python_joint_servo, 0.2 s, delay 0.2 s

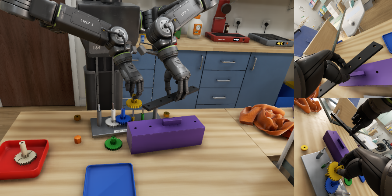R joints 111 22 -114 118 61 -58 85, 466 21 128, 0 0 -100, 92 39 0, 6, tips 12 30 104, 20 49 105, 5 49 105, -9 35 47, -18 35 43. L joints 121 24 -123 99 77 -70 99, 582 113 177, 0 0 -100, -92 -39 0, 23, tips 12 -21 105, 19 -57 105, 5 -57 105, -9 -36 47, -18 -35 43. Torso joints 713. Base. Camera 1121 -181 481, -83 32 -47, 32 94 7
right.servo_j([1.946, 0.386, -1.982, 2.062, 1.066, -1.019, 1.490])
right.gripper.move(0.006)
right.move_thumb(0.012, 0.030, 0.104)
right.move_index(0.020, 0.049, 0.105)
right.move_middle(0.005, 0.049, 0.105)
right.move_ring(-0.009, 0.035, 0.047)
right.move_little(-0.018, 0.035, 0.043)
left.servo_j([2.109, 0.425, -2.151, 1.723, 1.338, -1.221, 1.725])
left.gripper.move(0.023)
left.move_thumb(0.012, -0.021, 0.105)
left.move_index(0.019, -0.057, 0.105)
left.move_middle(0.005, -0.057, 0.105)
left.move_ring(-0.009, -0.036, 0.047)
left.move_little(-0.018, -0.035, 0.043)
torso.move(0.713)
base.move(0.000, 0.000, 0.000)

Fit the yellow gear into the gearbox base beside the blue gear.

right.servo_j([1.920, 0.382, -1.998, 2.081, 0.990, -1.032, 1.536])
right.gripper.move(0.000)
right.move_thumb(0.015, 0.044, 0.099)
right.move_index(0.019, 0.041, 0.103)
right.move_middle(0.005, 0.043, 0.103)
left.gripper.move(0.008)
left.move_thumb(0.014, -0.040, 0.100)
left.move_index(0.019, -0.048, 0.103)
left.move_middle(0.005, -0.050, 0.102)
